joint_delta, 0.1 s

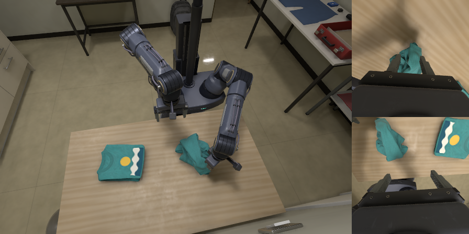R joints -8 8 13 87 -20 93 21, 398 -201 309, 0 0 -100, 0 -100 0, 110. L joints -29 61 -5 46 -14 83 60, 591 -28 139, 0 0 -100, 51 -86 0, 52. Torso joints 429. Base. Camera 803 -265 969, -51 11 -85, 19 98 1

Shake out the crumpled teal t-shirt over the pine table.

L497516486502512482573500
